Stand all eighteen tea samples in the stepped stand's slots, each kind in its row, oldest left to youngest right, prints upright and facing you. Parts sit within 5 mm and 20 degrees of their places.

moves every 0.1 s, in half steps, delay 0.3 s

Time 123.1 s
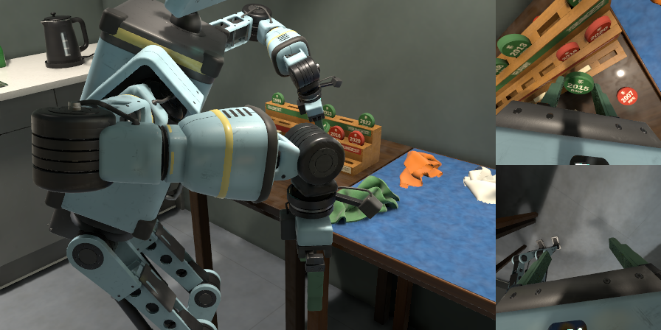C525 R520624405501600500499500400110e446557388 L552640612532590531507530405053e503565661

L540474536506464446500
L543478541503464446500
L545480545504466447500e519512485
L542488544504472455500e517512487
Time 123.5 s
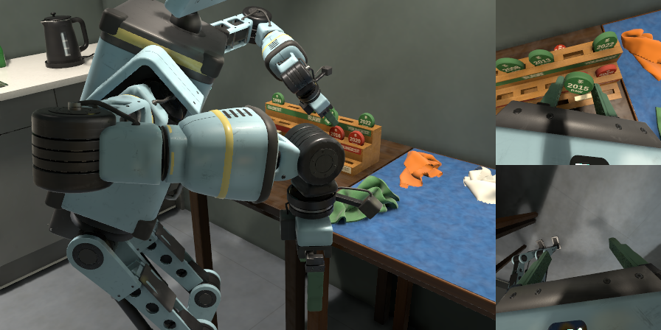C525 R520624405501600500499500400110e446557388 L559634617552574543538525411053e503567662

L540494541504478465500
L531506535502484477500
L522514524501492490500
L513514513500498496500
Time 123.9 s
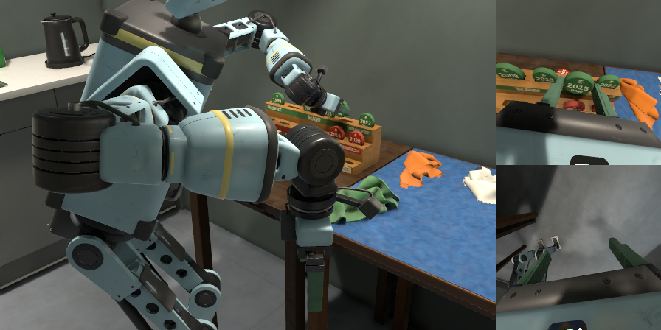C525 R520624405501600500499500400110e446558388 L570630628564548560567504426053e506570659

L506510506501500497500
hold
hold
hold
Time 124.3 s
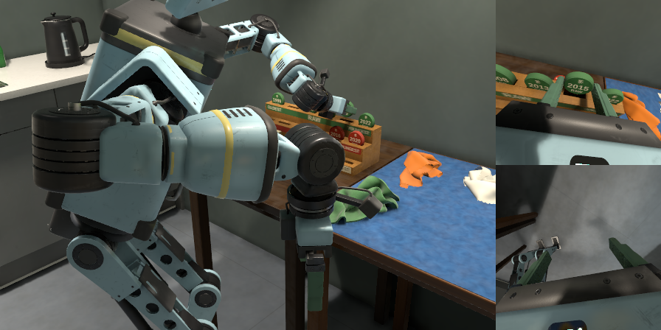C525 R520624405501600500499500400110e446557388 L574632632564542564571499429053e508573658

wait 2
L502506499
L502514499
L502514499
L502512499
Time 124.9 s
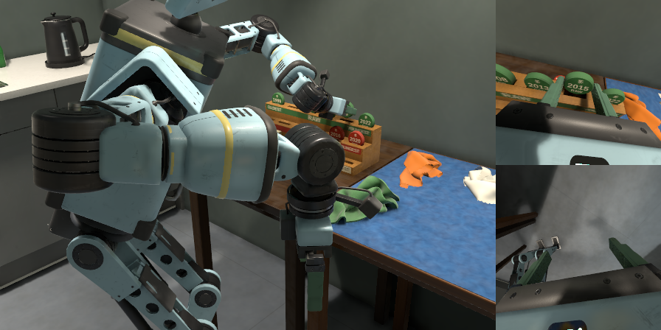C525 R520624405501600500499500400110e446557388 L574633632564542564571499429053e508573658

L500512500498500501500
L500514500
L500514500
L500514500
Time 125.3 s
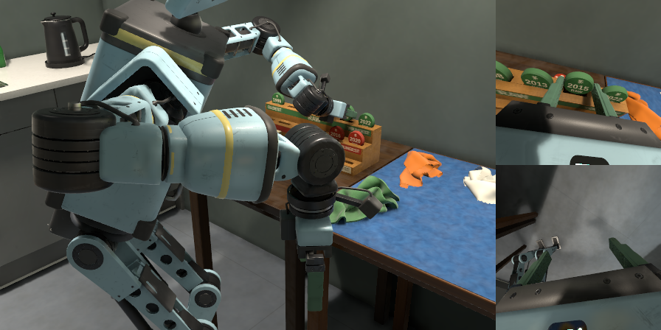C525 R520624405501600500499500400110e446557388 L575635632564542564571499429053e509575658

hold
hold
hold
L500500500500500500510
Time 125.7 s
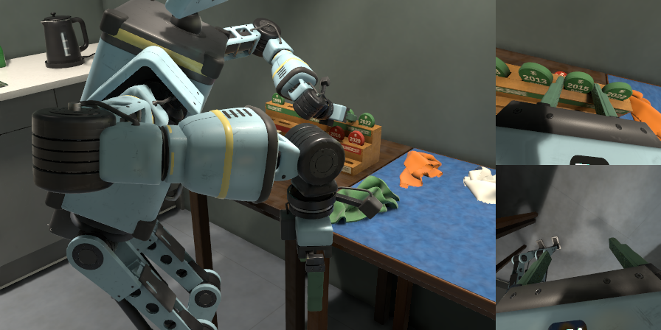C525 R520624405501600500499500400110e446557388 L575639632564543564571499429053e509576657

L500500500500500500509
hold
hold
hold
hold
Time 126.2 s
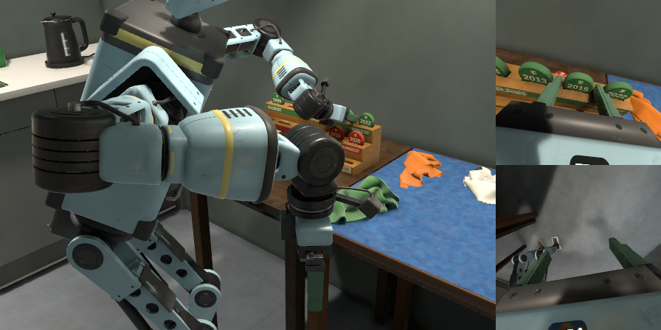C525 R520624405501600500499500400110e446557388 L575638632564543564571499429062e509576657

L493490493
L487476487
L483454487497496502500
L483438496489492505506
L496440524478484509500
L511456555466478514500e453468534
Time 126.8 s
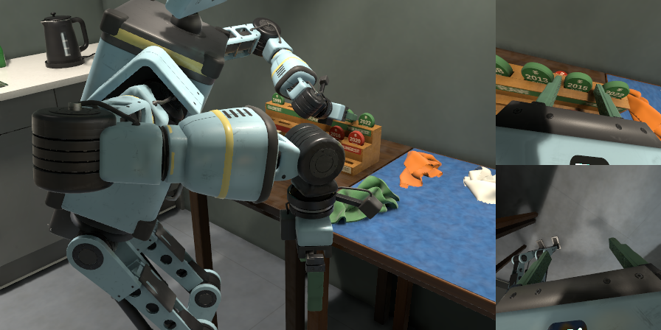C525 R520624405501600500499500400110e446557388 L573636631564543564571499429062e509576657

L519486566460474516500e459480528
L522514564456470516500e471496521
L521536555456470516500e484508512
L520540546456470516500e495508503
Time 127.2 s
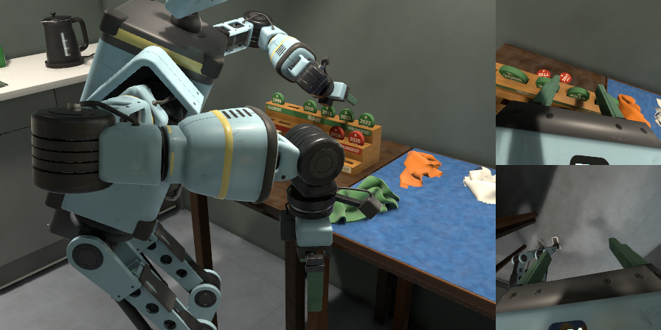C525 R520624405501600500499500400110e446557388 L572625635554557562578494438068e502569663

L517546541456472516500e502508499
L516554537456472516500
L513564532457472518500
L517558527456470516500
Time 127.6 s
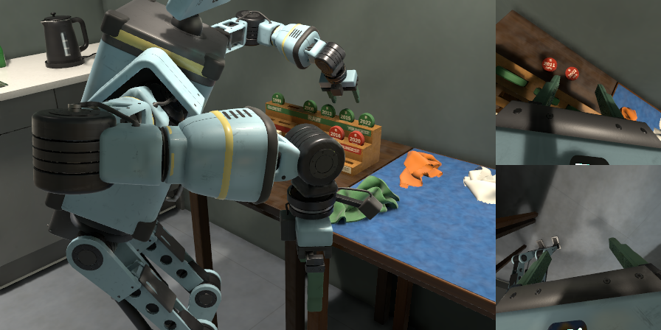C525 R520624405501600500499500400110e446557389 L577630648532581550591488460068e498570665

L517568527456470516500
L517574527459474514500
L515574524469480510500
L512566519479486508500
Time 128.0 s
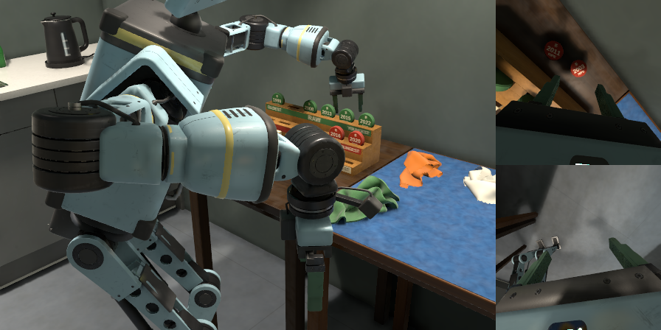C525 R520624405501600500499500400110e446557388 L581643655511596525599492485068e502574663

L508550512489492505500
L504534507496496500500
L502520503
L501512502
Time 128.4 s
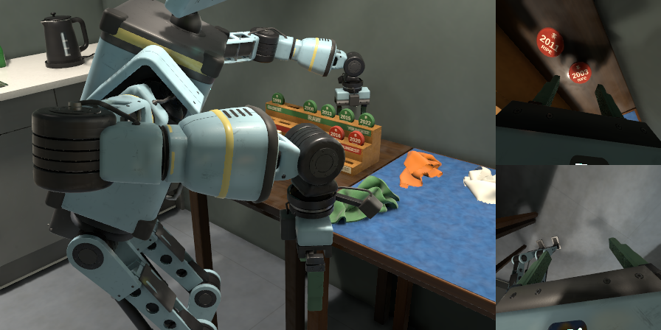C525 R520624405501600500499500400110e446557388 L584658660500600502600500502068e509583656

L500504500500500500500
hold
L500500500
hold
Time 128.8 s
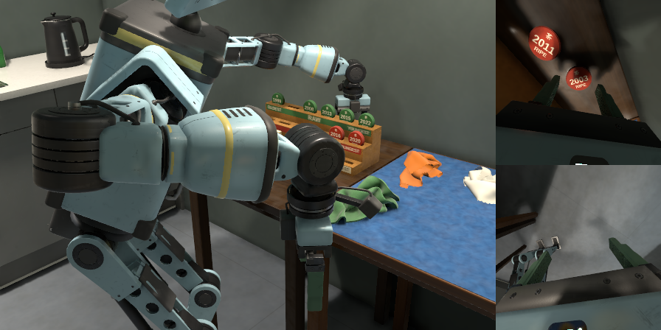C525 R520624405501600500499500400110e446557388 L585664660499600500600501504068e511586654

hold
L502512499
L502524499502500499500
L502530499
L500526500
L500518500
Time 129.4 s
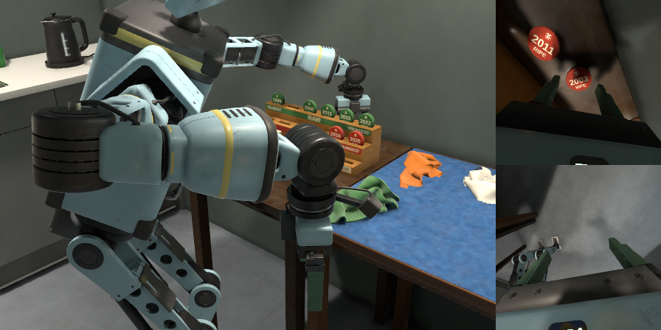C525 R520624405501600500499500400110e446557388 L585665660499600500600501504068e511587653

L500512500
L500508500
hold
hold
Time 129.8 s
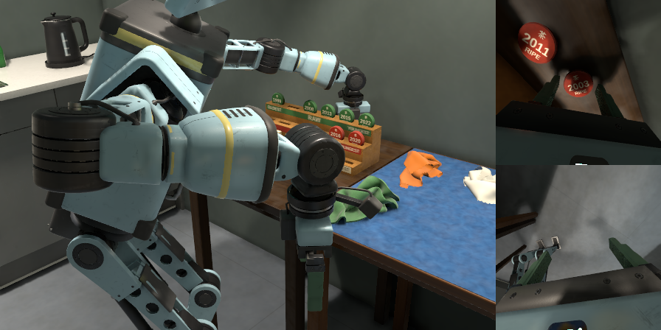C525 R520624405501600500499500400110e446557388 L585670660499600500600501504068e512590652

L500500500500500500474
hold
hold
hold
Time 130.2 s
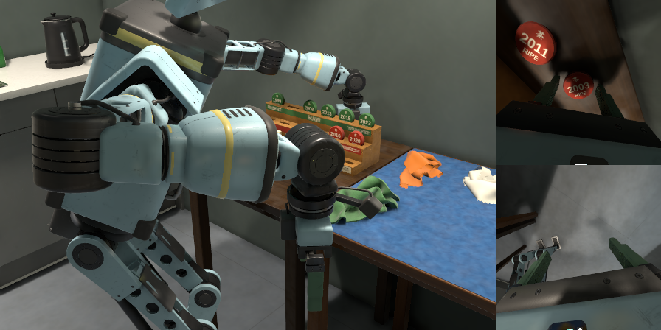C525 R520624405501600500499500400110e446557388 L585671660499600500600501504068e512591652

hold
hold
L500484500e500484504
L499464498
L498440497500502500500
